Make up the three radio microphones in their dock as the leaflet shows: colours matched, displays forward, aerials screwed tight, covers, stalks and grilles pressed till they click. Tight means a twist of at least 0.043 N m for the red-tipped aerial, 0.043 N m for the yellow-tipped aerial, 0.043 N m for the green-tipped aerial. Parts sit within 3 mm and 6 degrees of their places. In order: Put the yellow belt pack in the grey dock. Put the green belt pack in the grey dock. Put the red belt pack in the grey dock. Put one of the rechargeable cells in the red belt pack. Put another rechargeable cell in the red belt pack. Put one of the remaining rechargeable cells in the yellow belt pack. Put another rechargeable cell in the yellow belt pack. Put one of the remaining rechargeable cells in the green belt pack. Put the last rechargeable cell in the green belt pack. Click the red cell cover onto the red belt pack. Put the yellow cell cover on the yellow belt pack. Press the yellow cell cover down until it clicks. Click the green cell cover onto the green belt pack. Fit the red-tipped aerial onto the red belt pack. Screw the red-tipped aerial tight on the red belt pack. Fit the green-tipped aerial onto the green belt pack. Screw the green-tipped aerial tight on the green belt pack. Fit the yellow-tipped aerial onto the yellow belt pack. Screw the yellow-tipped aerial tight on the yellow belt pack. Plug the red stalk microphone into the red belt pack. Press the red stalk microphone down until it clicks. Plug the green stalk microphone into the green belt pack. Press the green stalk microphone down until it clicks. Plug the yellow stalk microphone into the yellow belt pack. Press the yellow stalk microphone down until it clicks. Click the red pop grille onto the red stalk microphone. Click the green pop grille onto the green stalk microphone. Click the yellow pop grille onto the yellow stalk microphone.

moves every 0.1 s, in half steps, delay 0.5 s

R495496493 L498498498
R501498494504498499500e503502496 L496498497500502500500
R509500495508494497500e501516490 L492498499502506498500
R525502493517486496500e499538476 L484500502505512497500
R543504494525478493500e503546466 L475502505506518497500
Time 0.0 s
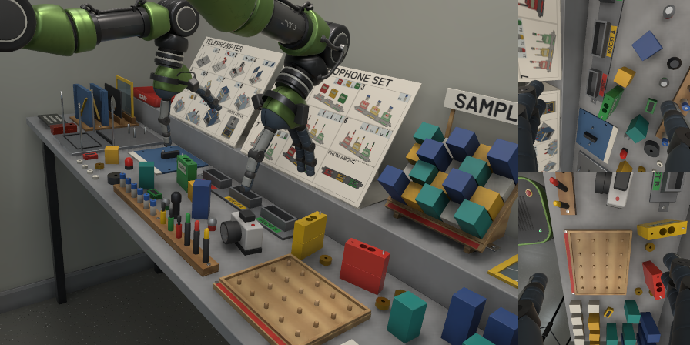C521 R513573431500600500573500568126t500425646i512574647m488574647e475486380 L464573504535588533436548440126t500575645i512426647m488426647e392517437

R558504490530472490500 L465502503508526497500
R564502487534466487500 L459500504510532497500
R564500479532462484500 L449502503512536498500
R560498472531460482500 L443500502512540498500
R556496463527460480500 L438500497512540498500
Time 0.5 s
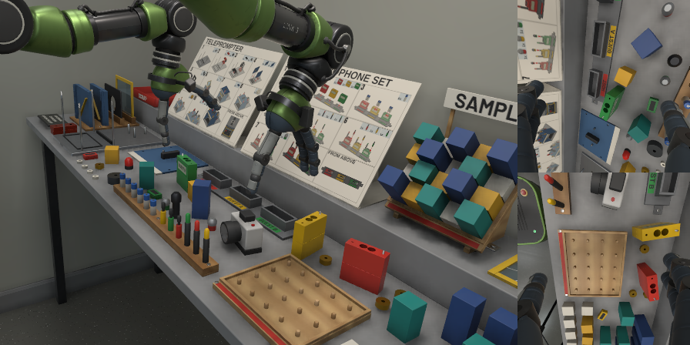C521 R517574432501600508569494572126t500425646i512574647m488574647e475492376 L463573505538587532433550445126t500575645i512426647m488426647e390519436

R549494456525458479500 L434500495514542500500
R542492447521458481500 L431500490514542502500
R535492440517458480500 L427498486513542506500
R528492433513458480500 L426496483513540508500
R519494424509460479500 L424496481513540508500
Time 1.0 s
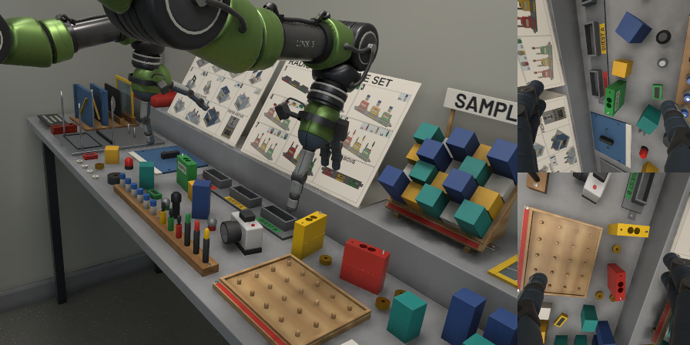C521 R530574430505596529549472583126t500425646i512574647m488574647e475502368 L454573505546584528424554465126t500575645i512426647m488426647e384524433

R509494419507460481500 L420496479513540510500
R502494411503460480500 L417496476512540512500
R495494404501460482500 L413494472512538514500
R488494399497460481500 L411492469510538514500
R481494394492462483500 L410490467510538516500
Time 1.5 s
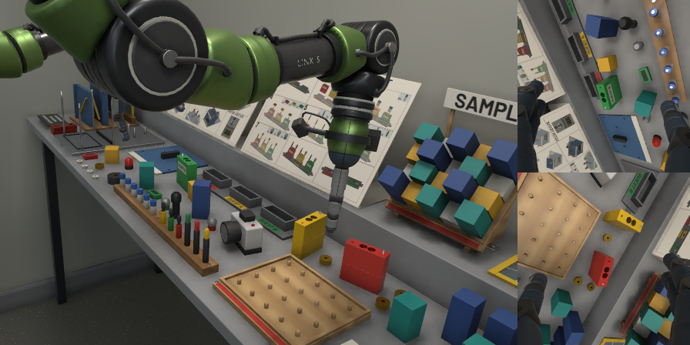C521 R539573417507589544514455588126t500425646i512574647m488574647e470517353 L439573503552583521416553497126t500575645i512426647m488426647e371533425

R473494391490462482500 L408490467510538518500
R465494388488464484500 L406490465509536521500
R460494385486464486500 L402488462509536521500
R452492382484466488500 L401484460507536523500
R446492379479466489500 L401484458507536525500
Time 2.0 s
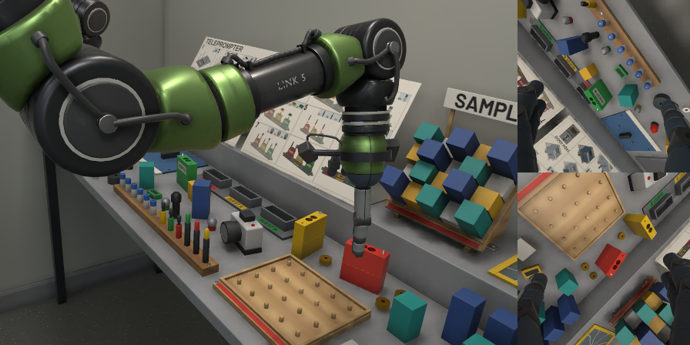C521 R538572400506588547486454588126t500425646i512574647m488574647e463526342 L423572498550586514414546523126t500575645i512426647m488426647e363537418

R437490376477468491500 L399482456507534525500
R433486375477468493500 L400480454504534527500
R427482375475470494500 L396476453504532529500
R423478376473470494500 L396474451504532531500
R419472375472472496500 L396472449502530531500
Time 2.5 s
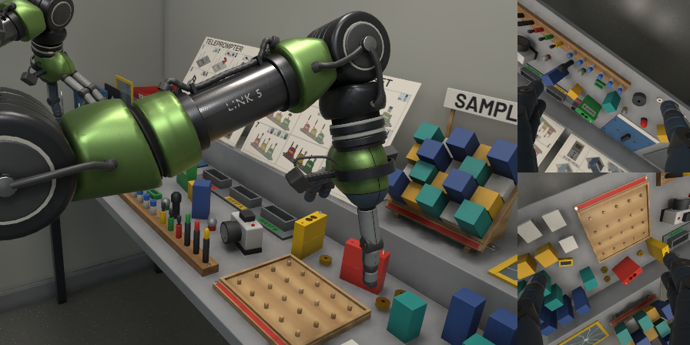C521 R530571374504592539456467584126t500425646i512574647m488574647e447537327 L401569489538592507419530550126t500575645i512426647m488426647e353540406

R415468375470472498500 L398470447502528531500
R414462379470476500500 L406468450500526528500
R415460387470476500500 L417470456500522526500
R427462405474482500500 L434474464499518522500
R442468427480486501500 L451480473497512518500
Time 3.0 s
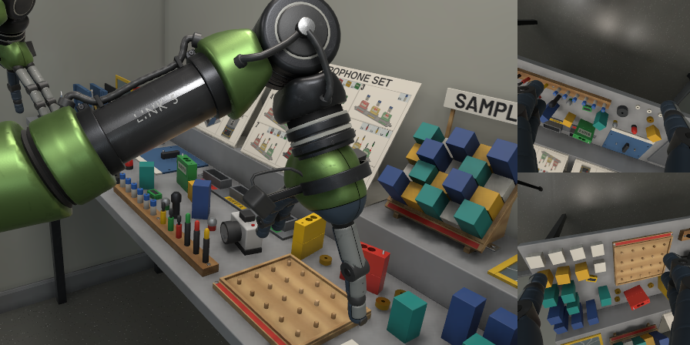C521 R517568350502597524439482577126t500425646i512574647m488574647e433541318 L382565480522598503427514567126t500575645i512426647m488426647e347541397

R460478454486492502500 L468488481498508512500
hold
R491496491
hold
hold
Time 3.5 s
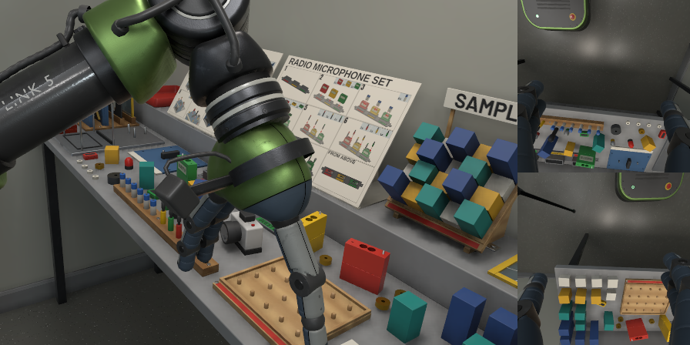C521 R500560325501600504426498567126t500425646i512574647m488574647e413541310 L363559470503600501439501579126t500575645i512426647m488426647e342541385

hold
R498498498
R496498497 L496498497
hold
hold
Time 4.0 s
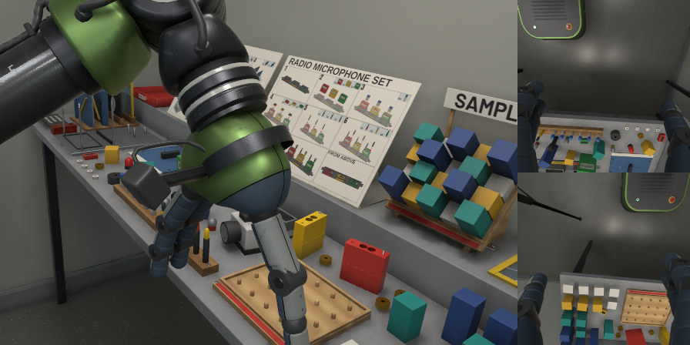C521 R497558323500600500425500566126t500425646i512574647m488574647e411541309 L361559469500600500440500580126t500575645i512426647m488426647e342541384

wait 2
B505503499
B513509498
R500500502 B522515496
B529521495
B537526494
B543530492
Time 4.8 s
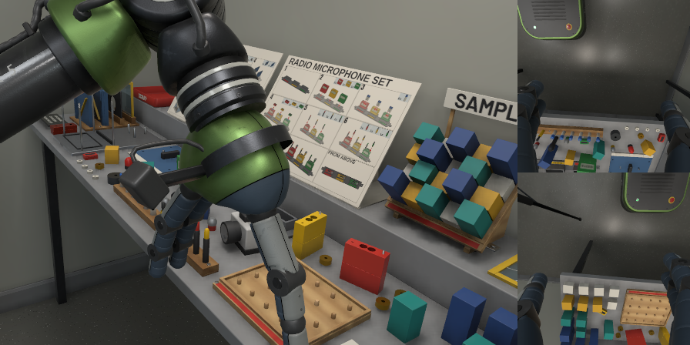C521 R497558322500600500425500566126t500425646i512574647m488574647e411541309 L361558469500600500440500580126t500575645i512426647m488426647e342541384

B548533491
B552536491
B555537491
B556538490
B555538490
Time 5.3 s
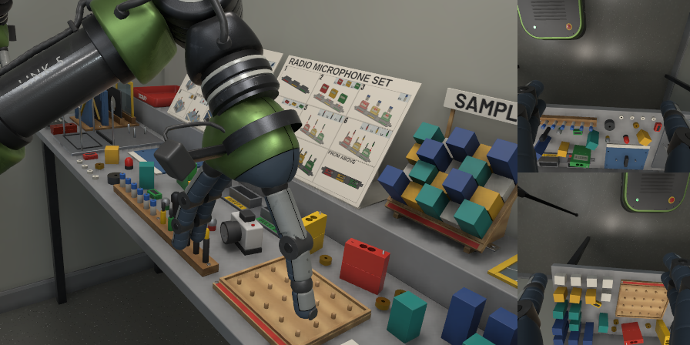C521 R501558340500600500426500568126t500425646i512574647m488574647e415541329 L368558490500600500442500581126t500575645i512426647m488426647e348541405

B553537490
B551535491
B547532492
B541528493
B534524494
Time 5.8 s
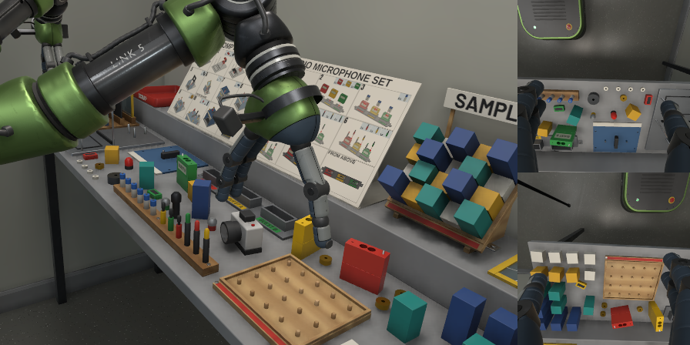C521 R509558371500600500429500570126t500425646i512574647m488574647e422541363 L382558525500600500445500583126t500575645i512426647m488426647e358541441

B527519495
B519513497
B510507498
hold
hold
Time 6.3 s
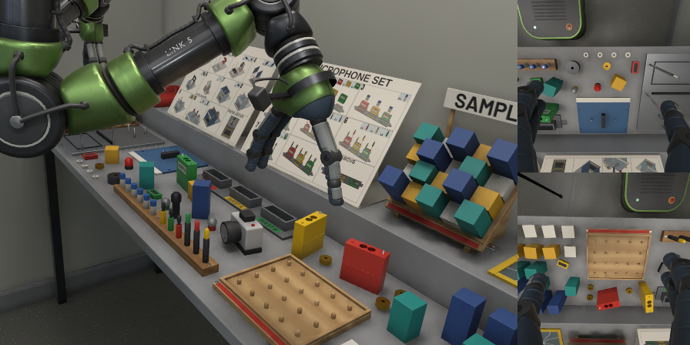C521 R517558396500600500431500572126t500425646i512574647m488574647e429541390 L394559554500600500447500585126t500575645i512426647m488426647e367541469

hold
hold
hold
hold
hold
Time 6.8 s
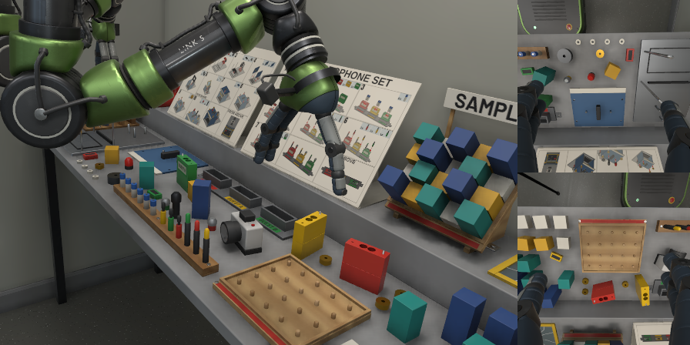C521 R518558400500600500431500573126t500425646i512574647m488574647e431541395 L397558559500600500448500585126t500575645i512426647m488426647e370541476

hold
R497498495
hold
hold
hold
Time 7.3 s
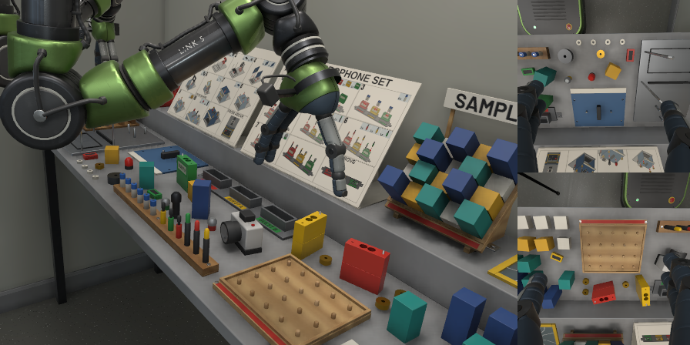C521 R518558400500600500431500573126t500425646i512574647m488574647e431541395 L397559559500600500448500585126t500575645i512426647m488426647e370541476

hold
R502508512t500507500i500493500m500493500
R506518529500498500500t500512500i500488500m500488500
R515536555t500511500i500489500m500489500
R521550578502496500500t500511499i500490499m500490499
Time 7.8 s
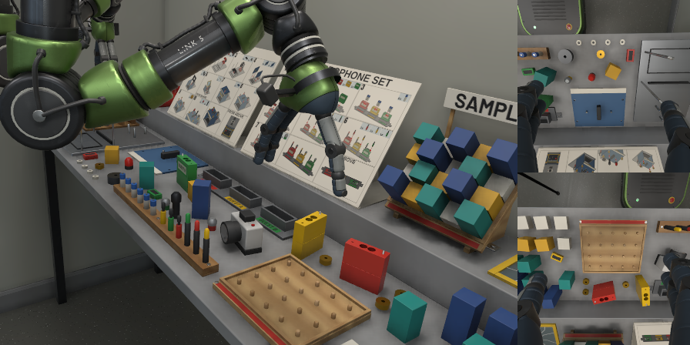C521 R518558400500600500431500573126t500425646i512574647m488574647e431541395 L397558559500600500448500585126t500575645i512426647m488426647e370541476

R527560595502496500500t500511500i500489500m500489500
R530566603502494500500t500511500i500489500m500489500
R529568607t500512500i500488500m500488500
R531568609502494500500t500511500i500489500m500489500
R531568611t500511500i500489500m500489500
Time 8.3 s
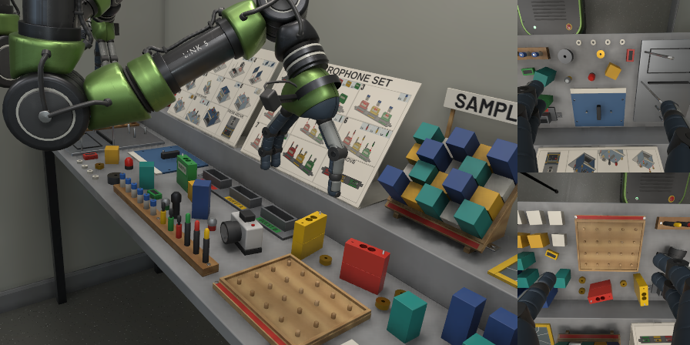C521 R520563407499600500431500572105t500439646i512560647m488560647e433541395 L397558559500600500448500585126t500575645i512426647m488426647e370541476

R529570609504494501500t500511500i500488500m500488500
R529570609t500512500i500488500m500488500
R529570607504494501500t500512500i500488500m500488500
R530568605t500502500i500499500m500499500
R527568595502496500500t500509498i500492499m500492499
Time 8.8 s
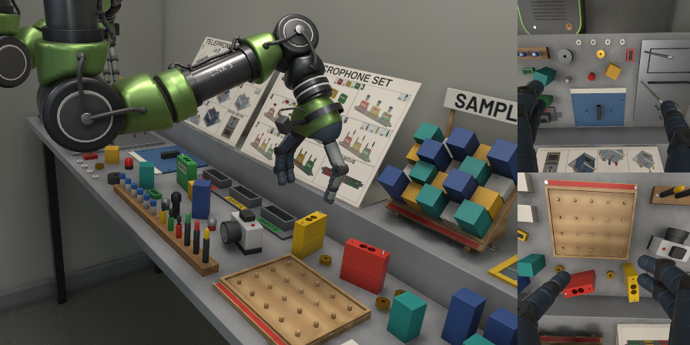C521 R527577430499600500428499569070t500456646i512543647m488543647e443541398 L397558559500600500448500585126t500575645i512426647m488426647e370541476

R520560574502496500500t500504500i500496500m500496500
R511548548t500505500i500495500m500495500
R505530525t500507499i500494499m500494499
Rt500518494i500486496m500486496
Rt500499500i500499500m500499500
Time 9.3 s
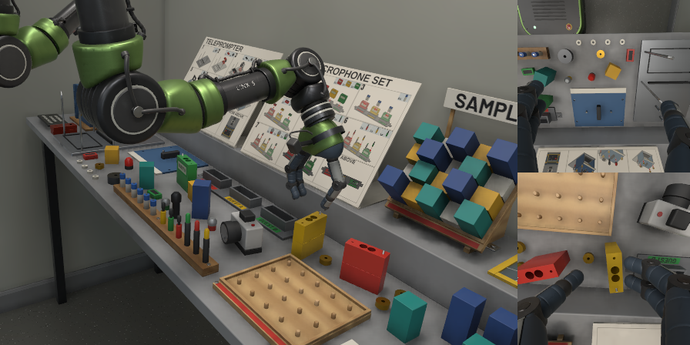C521 R533592452498600501426498567045t500469645i512531647m488531647e455540408 L397558559500600500448500585126t500575645i512426647m488426647e370541476

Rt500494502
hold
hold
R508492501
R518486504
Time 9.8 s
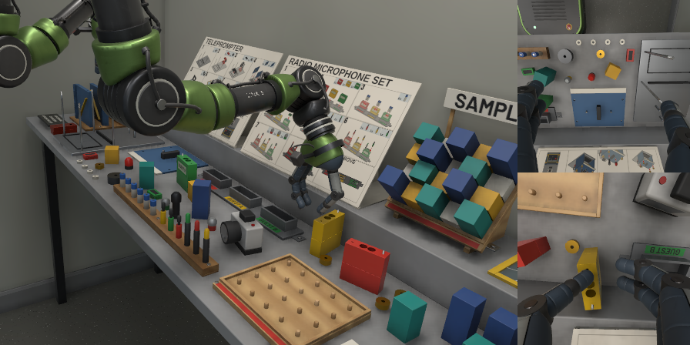C521 R535599459498600502425497566019t500483642i512519645m488519645e458539412 L397558559500600500448500585126t500575645i512426647m488426647e370541476

R539484510
R553490513
R551502513500502500500
R537512509
R520512505
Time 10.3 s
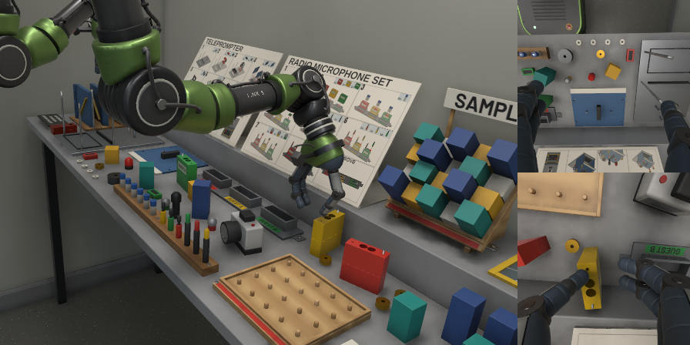C521 R536598459498600502425497566033t500474646i512524646m488524646e459539413 L397558559500600500448500585126t500575645i512426647m488426647e370541476

hold
hold
hold
hold
hold
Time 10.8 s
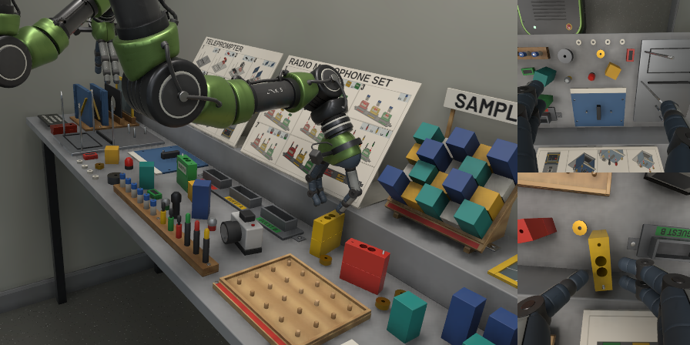C521 R545599462497600502426497567033t500474646i512524646m488524646e466536418 L397559559500600500448500585126t500575645i512426647m488426647e370541476

hold
hold
hold
R500498498
hold
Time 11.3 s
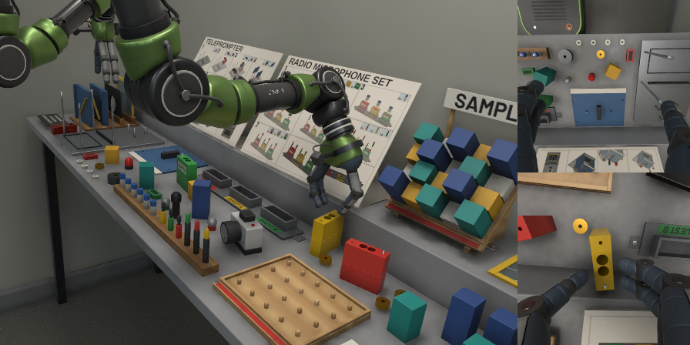C521 R545599462498600502426497567033t500474646i512524646m488524646e466536418 L397558559500600500448500585126t500575645i512426647m488426647e370541476

hold
R498516500
R498532498
R498544498
R498544498
R498532498
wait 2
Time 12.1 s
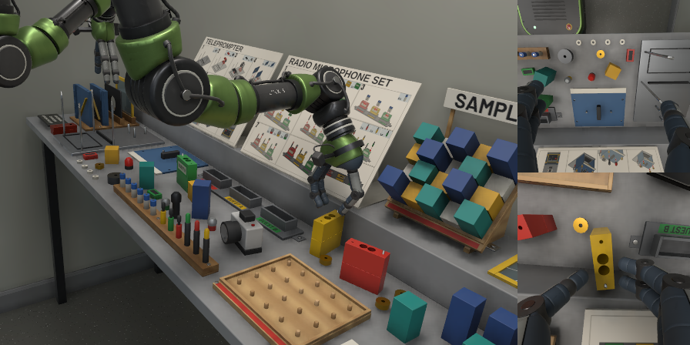C521 R545600462498600502426497567033t500474646i512524646m488524646e467536418 L397558559500600500448500585126t500575645i512426647m488426647e370541476

hold
hold
R498500500t500505500i500495500m500495500
hold
Rt500505500i500495500m500495500
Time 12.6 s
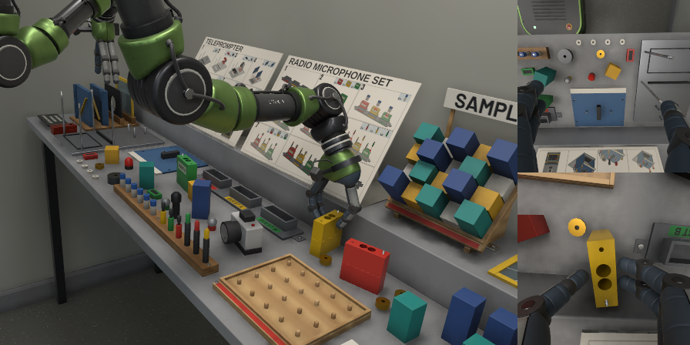C521 R545607462498600502426497567033t500474646i512524646m488524646e467536418 L397558559500600500448500585126t500575645i512426647m488426647e370541476

Rt500505500i500495500m500495500
R498498498t500501500i500498500m500495500
Rt500507497i500495498m500495498
Rt500515494i500490496m500490496
Rt500521491i500485494m500486494
hold
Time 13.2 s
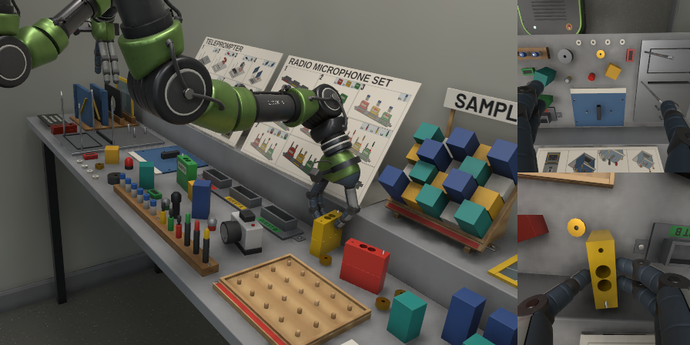C521 R545607462498600502426497567025t500479646i512520647m488520647e467536418 L397558559500600500448500585126t500575645i512426647m488426647e370541476

Ri500485494m500485494
hold
hold
hold
R498482500
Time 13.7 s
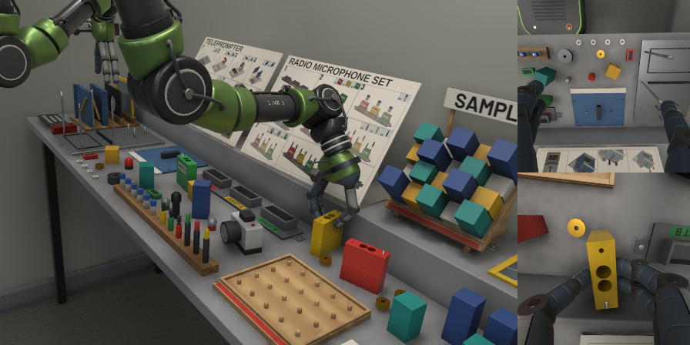C521 R545607462498600502426497567020t500481645i512519646m488518646e467536418 L397558559500600500448500585126t500575645i512426647m488426647e370541476

R498462500
R498428502500498500500
R493402505500494500500
R479388521500482500500
R460392541500468500500
R440416564500450502500
R424444582500436502500
R416470595500426500500
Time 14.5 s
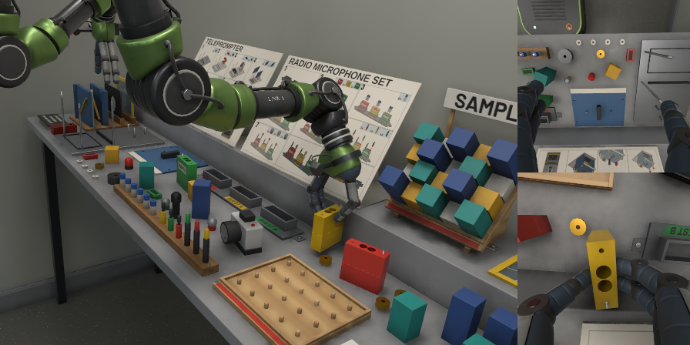C521 R545600462498600502425497566020t500481645i512519646m488518646e466536418 L397558559500600500448500585126t500575645i512426647m488426647e370541476

R411486601500422500500
R409494602500420500500
R409496602502420500500
R409498602502420500500
R409500602502422502500
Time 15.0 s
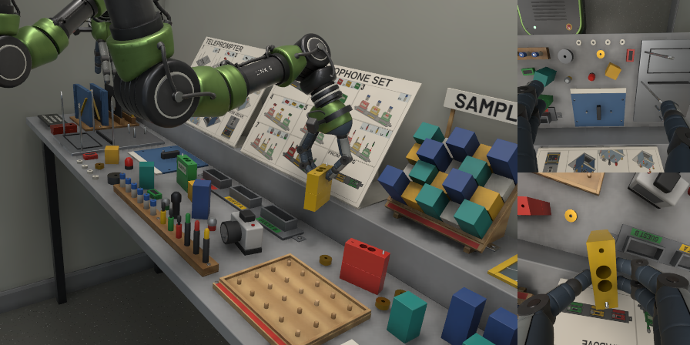C521 R535583473497600501409497541020t500481645i512519646m488518646e460537418 L397558559500600500448500585126t500575645i512426647m488426647e370541476

R411510601502422502500
R414522597502424502500
R428550583502436500500
R443572563502450500500
R464576537502470500500
